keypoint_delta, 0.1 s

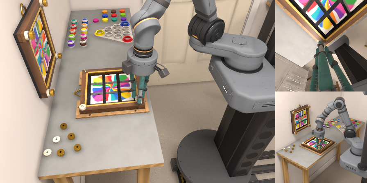R 4 621 625, -6 100 -1, -12 0 99, 24. Camera 700, 0 69 72, 100 0 0

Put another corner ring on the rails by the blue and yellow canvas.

R510510511502500512504500494
